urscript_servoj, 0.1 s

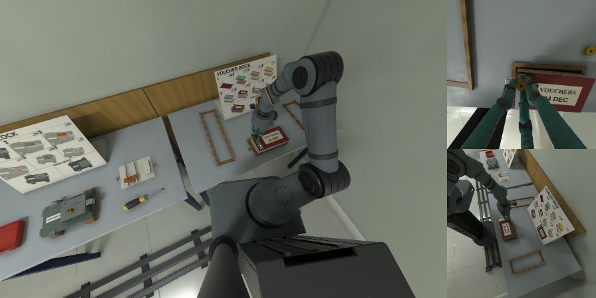R joints 74 -84 41 111 -9 33 120, 450 -86 81, -1 0 -100, 89 -46 -1, 24. Torso joints 774. Base. Camera 4 161 809, 47 -6 -88, -13 -99 0
servoj([1.2877, -1.4735, 0.7129, 1.9399, -0.1500, 0.5758, 2.0899])
rq_move(208)
set_torso([0.774])
set_base([0.000, 0.000, 0.0000])

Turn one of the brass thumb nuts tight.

servoj([1.2913, -1.4766, 0.7161, 1.9311, -0.1527, 0.5854, 2.5443])
rq_move(229)
